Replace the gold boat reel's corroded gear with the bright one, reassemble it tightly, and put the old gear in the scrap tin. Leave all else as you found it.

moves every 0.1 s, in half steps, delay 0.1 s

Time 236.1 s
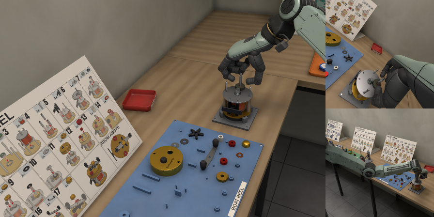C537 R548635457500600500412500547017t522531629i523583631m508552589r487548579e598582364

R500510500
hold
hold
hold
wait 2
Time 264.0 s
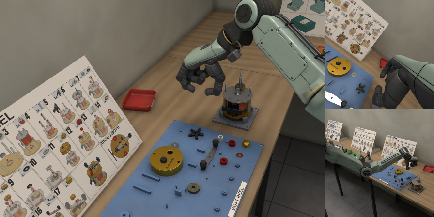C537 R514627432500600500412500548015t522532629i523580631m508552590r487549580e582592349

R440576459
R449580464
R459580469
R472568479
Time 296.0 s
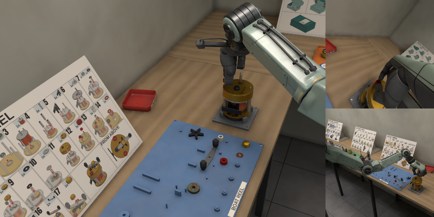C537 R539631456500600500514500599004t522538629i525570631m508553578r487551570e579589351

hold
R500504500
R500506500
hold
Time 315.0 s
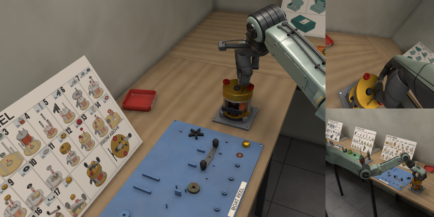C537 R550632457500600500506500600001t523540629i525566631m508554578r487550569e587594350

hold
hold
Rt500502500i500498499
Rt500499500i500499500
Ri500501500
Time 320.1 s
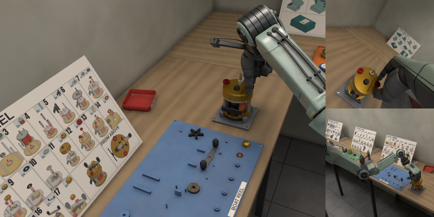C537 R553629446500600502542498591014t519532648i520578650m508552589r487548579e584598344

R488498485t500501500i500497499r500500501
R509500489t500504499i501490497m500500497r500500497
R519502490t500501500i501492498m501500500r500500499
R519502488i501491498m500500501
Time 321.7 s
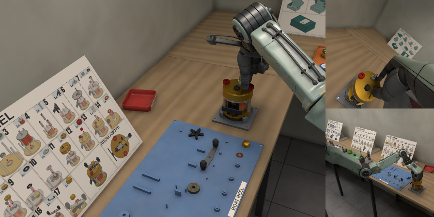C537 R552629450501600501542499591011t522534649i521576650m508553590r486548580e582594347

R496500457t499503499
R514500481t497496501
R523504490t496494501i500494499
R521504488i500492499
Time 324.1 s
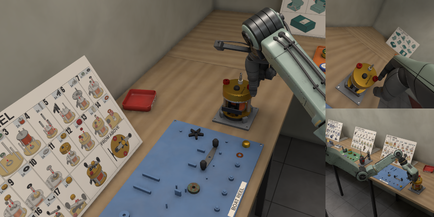C537 R556628442500600502542498591011t519535649i520579651m508552590r486548580e585601340

R506500543i500497499
R486500517i499503501
R479498508t504505499i499505501
R479500510t507507499
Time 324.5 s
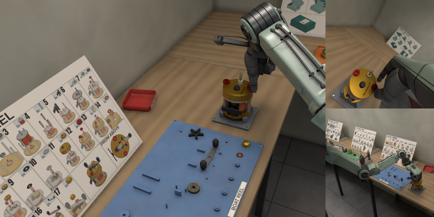C537 R556629449501600501542499591013t513530649i521573650m508553590r486548580e584596346

R480502516t509509499
R486500519t509511499i500502500
R495500513t506513498
Rt502512498
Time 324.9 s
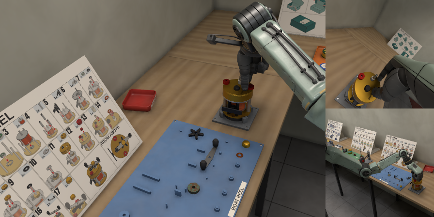C537 R552629452501600501542499591012t523533649i521576650m508553590r486548580e582594348

hold
Rt498504499
R499500494t497501499
R489500469t495499500
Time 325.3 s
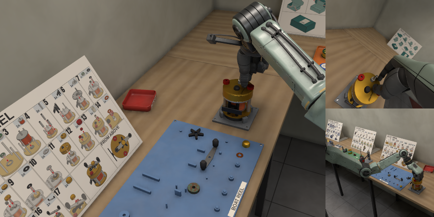C537 R552629452500600502542498591004t525542648i521577650m508553590r486548580e582593348

R482500444t494496500
R497500455t495495501
R514498483t499495501
R523502492i499493499
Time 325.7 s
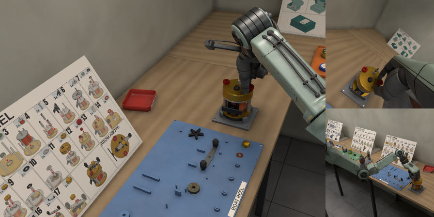C537 R551628444500600503542497591010t519539648i521583651m508553590r486548580e582598342

R523504488i499491499
R516502484i500490498
R511500487i501490498
R516500520i501490498
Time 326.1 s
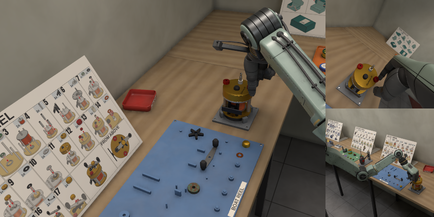C537 R555629442500600502542498591011t519536648i520581651m508552590r486548580e585600341

R519502552i501491498
R505500545i500498499
R486500517i499503501
R479498508i499505501
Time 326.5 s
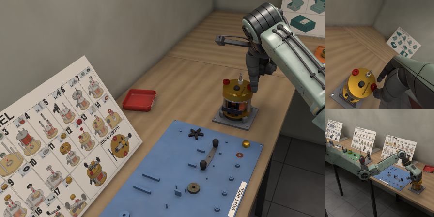C537 R557629449501600501542499591012t515530649i521572649m508553590r486548580e585597345

R479500510t506507500
R480502516t509508499
R482502514t510511499
R482500482t508514498
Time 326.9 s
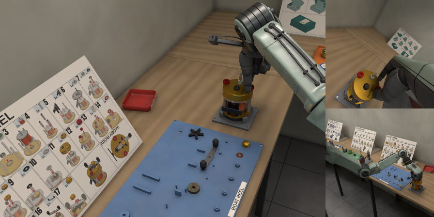C537 R553629450501600501542499591017t519528650i521576650m508553590r486548580e583595347

R481500450t503512498
R496500457t499502499
R514498481t496496500
R523502490t496495501
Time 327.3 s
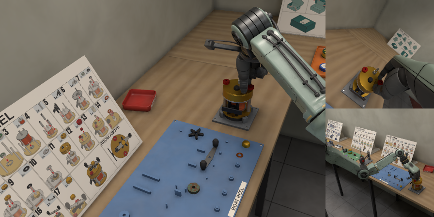C537 R551628444500600503542498591008t523541648i521583651m508553590r486548580e582598342

R521502488t497496501i500491499
R516500484i500490499
R513500487i501490498
R516500520i501490498
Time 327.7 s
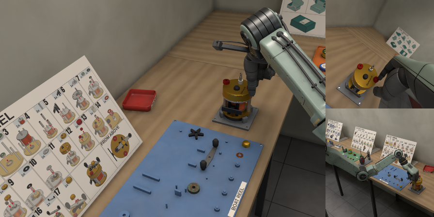C537 R555629442500600502542498591012t519536649i520580651m508553590r486548580e585600341

R519502552i501491498
R506500543i500498499
R486500517i499503501
R479498508i499505501
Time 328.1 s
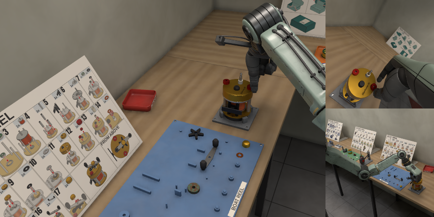C537 R557629449501600501542499591012t515531649i521572649m508553590r486548580e585597345

R479500510t507507499
R480502516t509508499
R482500514t510511499
R482500482t508514498i500501500
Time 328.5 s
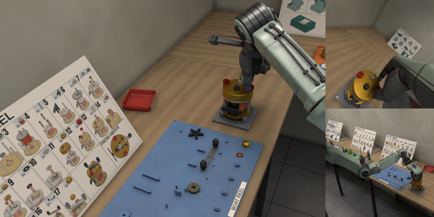C537 R553629450501600501542499591017t516527650i521576650m508553590r486548580e583595347

R481500450t503512498
R497500455t499502499
R514500481t497496501
R523504490t496495501
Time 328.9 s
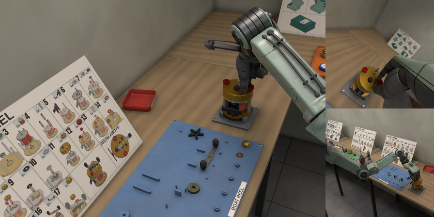C537 R551628444500600503542497591008t523541648i521583651m508553590r486548580e582598342

R521504488t497496501i499491499
R516500484i500490498
R513500487i500489498
R516500522i501490498
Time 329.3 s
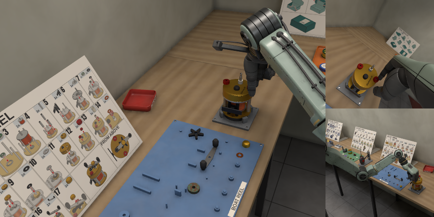C537 R555629442500600502542498591011t520536649i520581651m508553590r486548580e585600341

R519502552i501491498
R506500543i500498499
R486500517i499503501
R479498508t503505499i499505501
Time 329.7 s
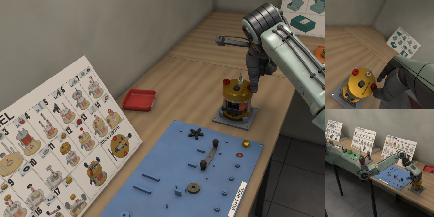C537 R557629449501600501542499591013t515530649i521572649m508553590r486548580e585597345

R479500510t507507499
R480502516t509509499
R486500519t510511498
R493500513t508514498i500501500
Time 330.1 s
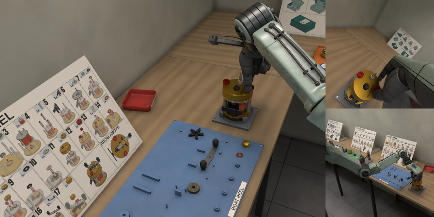C537 R553629450501600501542499591018t516527650i521576650m508553590r486548580e583595347

Rt503513497
hold
Rt499504499
Rt497500500
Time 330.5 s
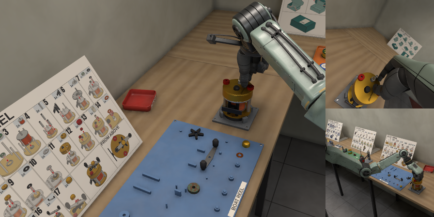C537 R552629452500600501542499591003t525542647i521576650m508553590r486548580e582593348

Rt496498501
R496502483t495497501
R485502452t495496501
R488502444t494493501
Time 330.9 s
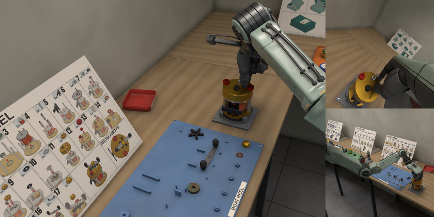C537 R551629450500600502542498591003t523543647i521576650m508553590r486548580e582594347

R505500470t497495501
R519502488t500497501
R523504488i500493499
R520504484i500491498
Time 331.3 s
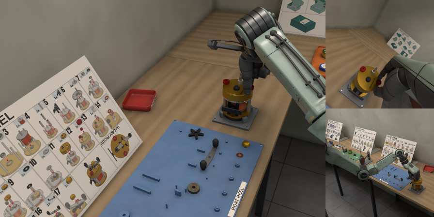C537 R553628444500600502542498591013t519536649i521583651m508553590r486548580e583599342

R514502481i500490498
R514502501i500490498
R518502540i501491499
R513500552i500494499
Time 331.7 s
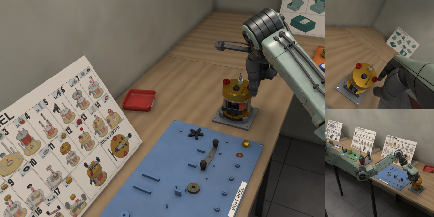C537 R556629444500600502542498591009t519536649i521575650m508553590r486548580e585601341

R495500530i499501500
R483498510i499504500
R479498508t505507499i499505501
R479502512t508508499
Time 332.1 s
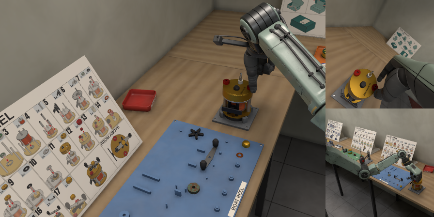C537 R556629449501600501542499591014t513530649i521574649m508553590r486548580e584596346

R482502518t510510498
R491500507t511513498
R502502482t511516497
R509502471t504513497
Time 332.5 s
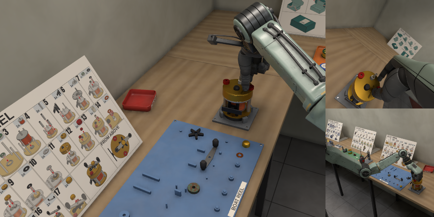C537 R553629450500600501542499591013t523533649i521576650m508553590r486548580e583594347

R508500481t500509498
Rt498505499
Rt496503500
Rt495501500
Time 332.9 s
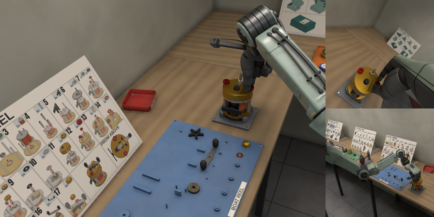C537 R554629447500600502542498591005t526541647i521576650m508553590r486548580e584598344

Rt494496501i501496500
Rt495495501i501495500
Ri501494500
Rt498500500i500499500
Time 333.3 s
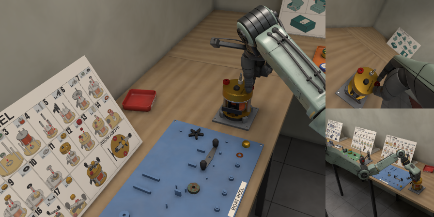C537 R554629447500600502542498591007t521536649i521573650m508553590r486548580e584598344

Rt499505499i500496499m500500499r500500499
Rt500508499i501494498m500499496r500500496
Rt500507499
Ri501493498m500500496r500500496
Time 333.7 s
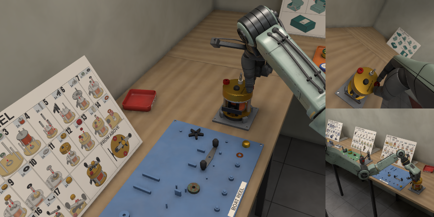C537 R554629447500600502542498591005t520538649i522572650m508552588r486549577e584598344

Rt500506498m501500496r500500497
Rm501500496r500500497
Rm500500496r500501497
Rm500500496r500501497
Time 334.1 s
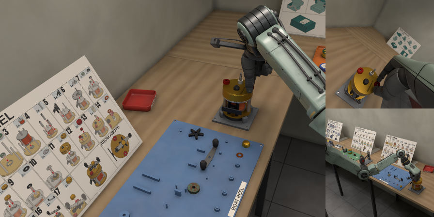C537 R554629447500600502542498591005t520538648i521571650m508552583r486549573e584598344

hold
R500500500m500501497r500501498
hold
hold
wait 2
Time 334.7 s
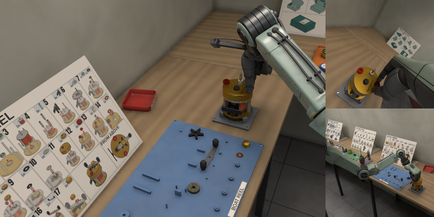C537 R554629447500600502542498591005t520538648i521571650m508553578r486550570e584598344

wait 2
Rt500503499i500498499m500500502r500500501
Rt500496500i500504500m500500503r500499503
Rt498496500i502504500m500500503
Rt493498500i507502500m500500503r500500503
Rt488502500i511498500m500500503r500500502
Rt486507500i512494500r500500502
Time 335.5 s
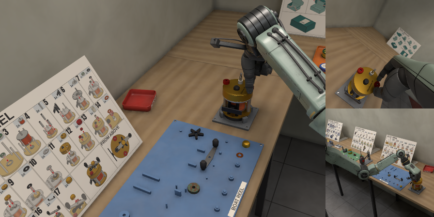C537 R554629447500600502542498591011t517534648i524575650m508553581r486550573e584598344

Rt491508500i508493500m500500502r500500502
Rt498508500i502493500r500500502
Rt505508500i497492499m500500501
Rt507508499i495491498m500500501r500500501
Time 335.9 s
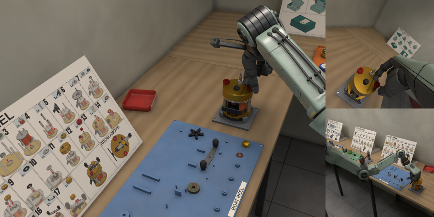C537 R554629447500600502542498591000t504542648i536568650m508553584r486550576e584598344

Rt507504500i496495499
Ri496496498m500500501r500500501
Rt508502500i496496498
Rt509502499i495496498
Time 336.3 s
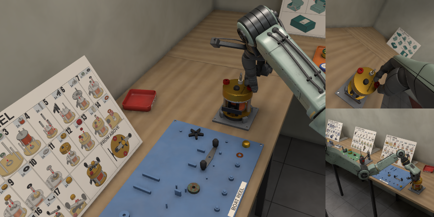C537 R554629447500600502542498591000t507545649i533566651m508553585r486550577e584598344

Rt511502499i495496498m500500501
Rt512503498i494496497
Rt512503498i494495497
Rt512504499i495494498
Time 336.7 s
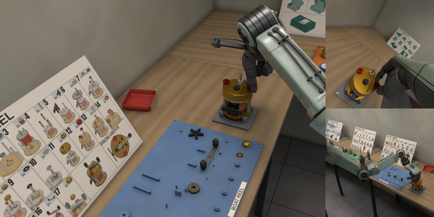C537 R554629447501600502542498591001t510542648i527569651m508553586r486550577e584598344

Rt511505499i497494498
Rt508505499i499495498
Rt508500500i500500499
Rt507495500i500505500r500500501
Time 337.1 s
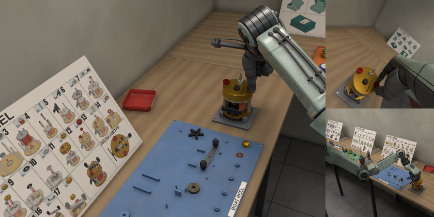C537 R555629447501600502542498591004t515539648i521571650m508553586r486550577e584598344

Rt506494500i499505500
hold
Rt499498500i500502500
hold
